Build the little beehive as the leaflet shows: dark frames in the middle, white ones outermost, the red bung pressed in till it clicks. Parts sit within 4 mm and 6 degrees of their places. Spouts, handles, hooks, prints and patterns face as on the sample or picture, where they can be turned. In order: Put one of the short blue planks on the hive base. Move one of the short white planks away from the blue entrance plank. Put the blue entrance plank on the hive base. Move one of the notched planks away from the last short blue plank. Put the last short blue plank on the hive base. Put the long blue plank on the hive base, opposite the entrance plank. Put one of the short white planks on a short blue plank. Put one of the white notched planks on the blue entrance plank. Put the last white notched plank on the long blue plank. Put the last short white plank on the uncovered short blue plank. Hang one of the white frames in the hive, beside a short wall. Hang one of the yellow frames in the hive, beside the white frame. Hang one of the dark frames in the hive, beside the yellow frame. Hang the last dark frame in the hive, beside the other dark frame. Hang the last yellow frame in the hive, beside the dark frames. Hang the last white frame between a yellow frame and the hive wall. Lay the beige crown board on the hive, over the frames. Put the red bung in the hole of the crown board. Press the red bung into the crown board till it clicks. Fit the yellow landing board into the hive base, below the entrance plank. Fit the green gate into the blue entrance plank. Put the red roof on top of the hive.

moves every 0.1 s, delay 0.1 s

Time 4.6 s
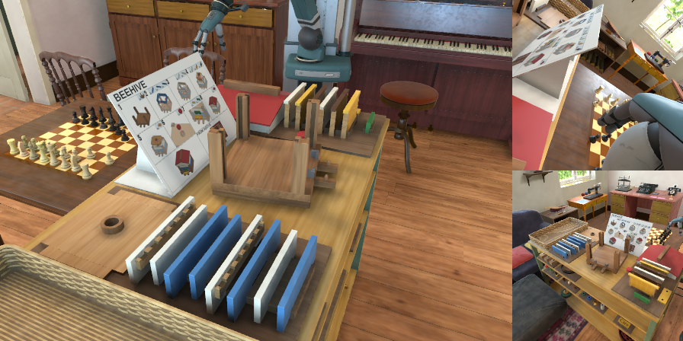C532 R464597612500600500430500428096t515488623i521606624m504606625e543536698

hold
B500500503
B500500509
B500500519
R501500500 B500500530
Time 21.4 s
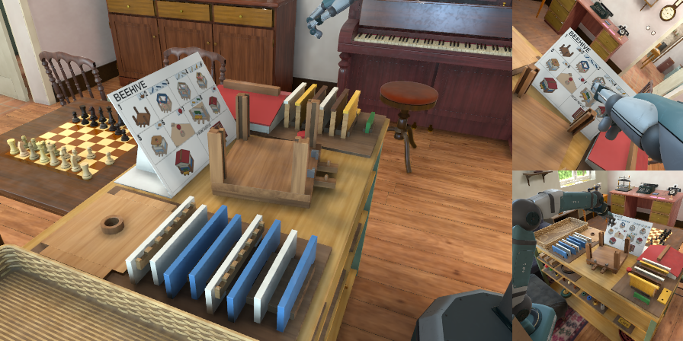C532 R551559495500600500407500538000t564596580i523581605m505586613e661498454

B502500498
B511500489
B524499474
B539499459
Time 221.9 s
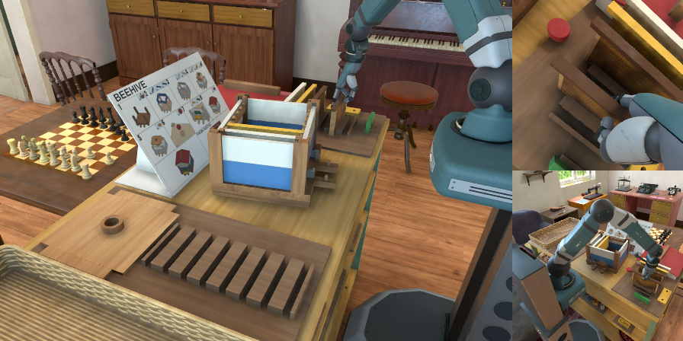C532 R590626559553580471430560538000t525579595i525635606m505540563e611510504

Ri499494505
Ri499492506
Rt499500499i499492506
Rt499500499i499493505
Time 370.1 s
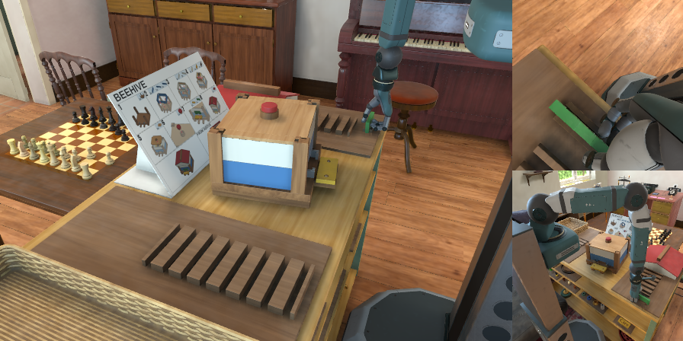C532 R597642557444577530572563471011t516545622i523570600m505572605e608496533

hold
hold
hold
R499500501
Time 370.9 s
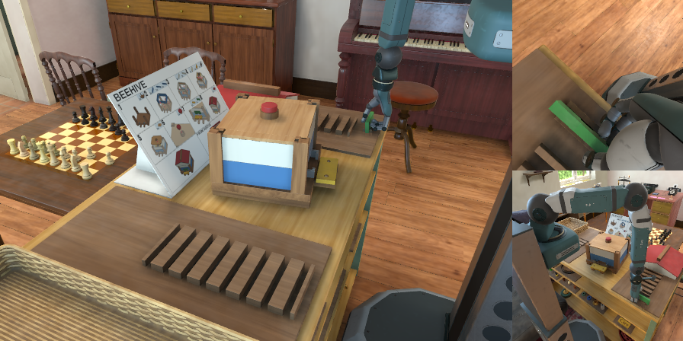C532 R597642557444577530572563471011t516545622i523570600m505572605e608496533

hold
Rt503515492
Rt503514491
Rt503514491
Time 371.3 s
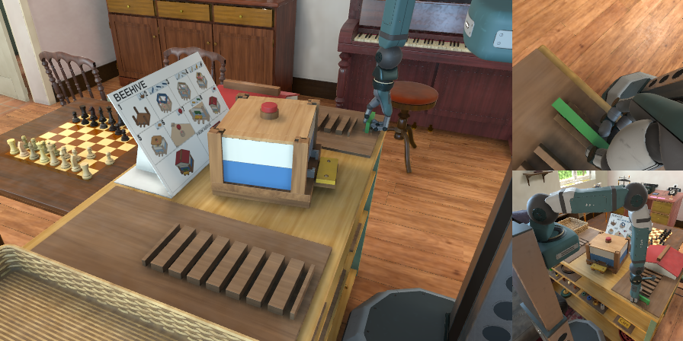C532 R597641557444577530572563471005t518553619i523571600m505574606e608496533

Rt503514491
Rt503514491
hold
hold
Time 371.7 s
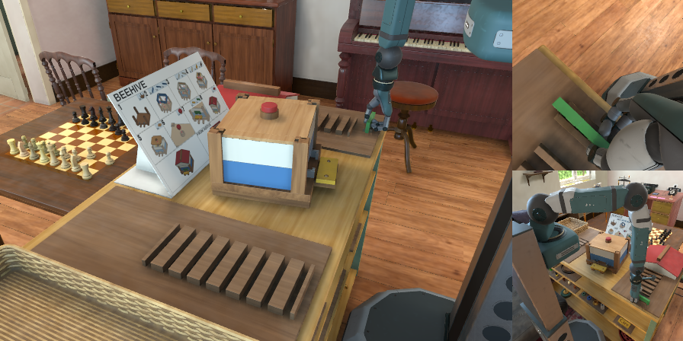C532 R597641557444577530572563471005t518553618i523571599m505575605e608496533

R500493500
R500486500500499500500
R499486498501494500500
R499491495501488499500
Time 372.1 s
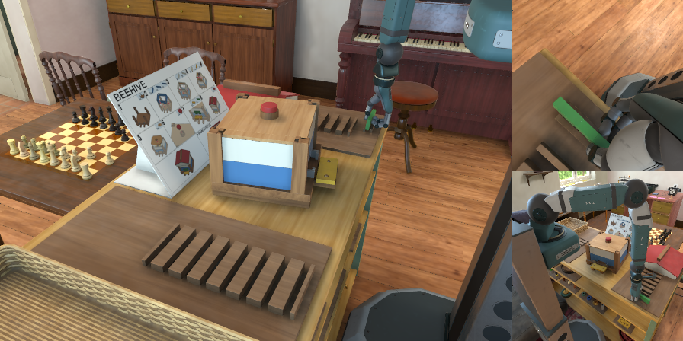C532 R597637557443577528573564474005t518554618i523572600m505575606e609492533

R499495493501483499500
R499497493501481499500
R499498493501481499500
R500498493501481499500
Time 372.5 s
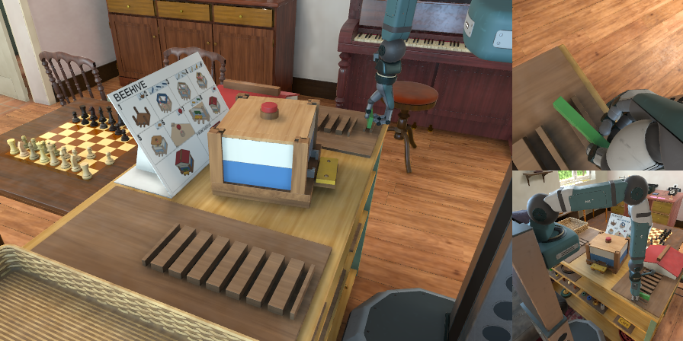C532 R596636553438578513578563495005t518554618i523572600m505575606e609490533

R500498493502481499500
R500499493502480499500
R499499494501480499500
R499498495501481499500
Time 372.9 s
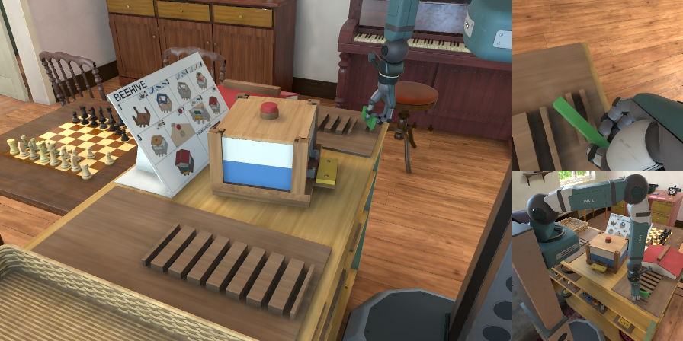C532 R596635550438579499577561516005t518554618i523572600m505575606e609489533

R500498495502481499500
R500498495502481499500
R500498495501481498500
R499498495501481498500
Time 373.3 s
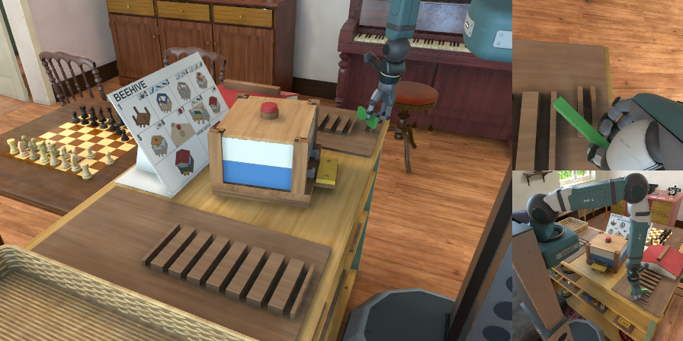C532 R596634547443580482570558541005t518554618i523572600m505575606e610488533

R499498496502481498500
R499498496502481498500
R499498496502481498500
R499498497501481498500
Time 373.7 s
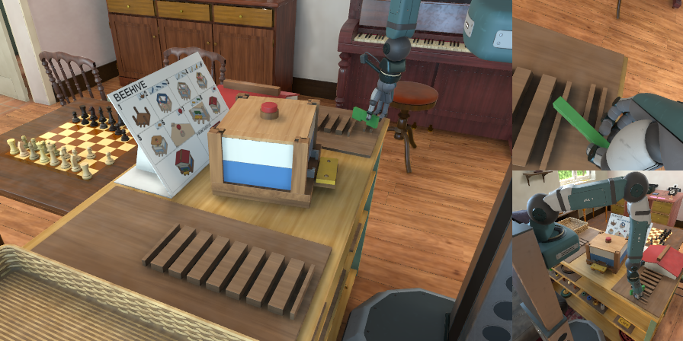C532 R596634545453583469557555561005t518554618i523572600m505575606e610487533

R499498497501481498500
R499498497502481498500
R499498497502481498500
R498498498502481498500
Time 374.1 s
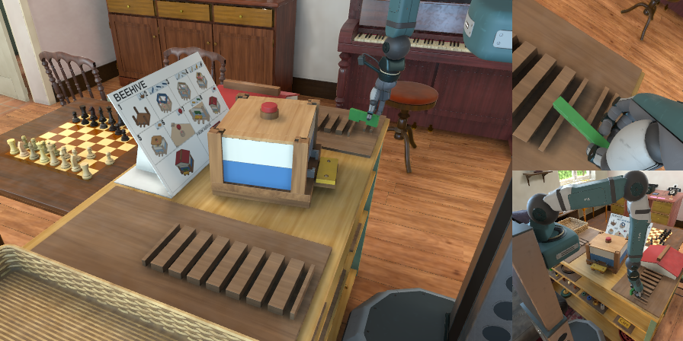C532 R597633543466585459539552576005t518554618i523572600m505575606e609486532

R498498498502481498500
R498497498502481498500
R497497498502481498500
R497498498501481498500
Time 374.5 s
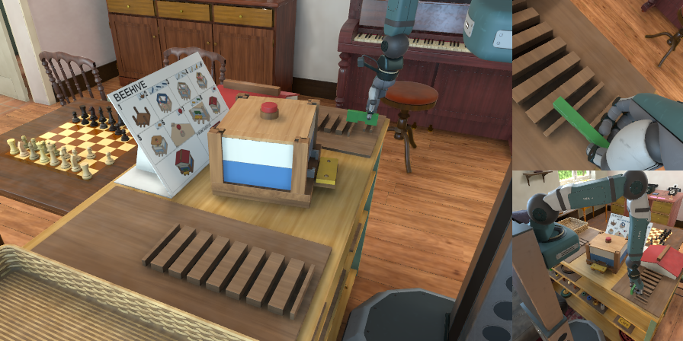C532 R596632542479587455520549585005t518554618i523572600m505575606e608485532

R497498498501481498500
R497497499502481498500
R497497499502481498500
R497498498502481498500
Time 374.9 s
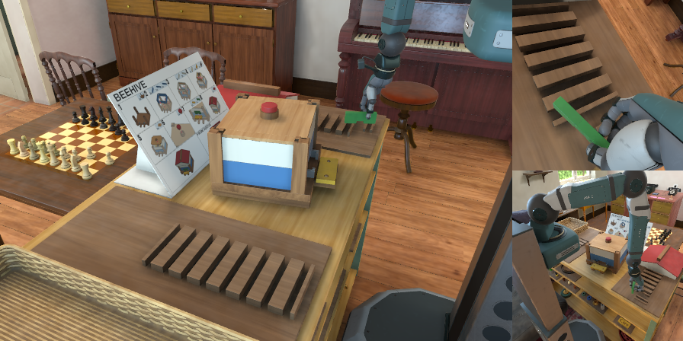C532 R596631542496588453497547588005t518554618i523572600m505575606e607484531

R496498498502481498500
R495497499502481498500
R495497499502481497500
R495497498502481497500
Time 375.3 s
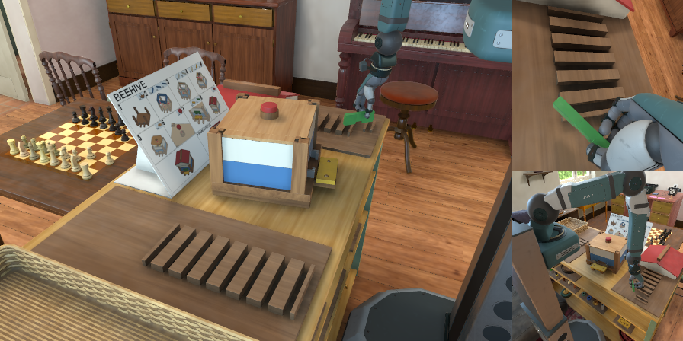C532 R595630542512589457473545585005t518554618i523572600m505575606e604483530

R495497498502481497500
R495497499502481497500
R494498499502481497500
R494498498502481498500
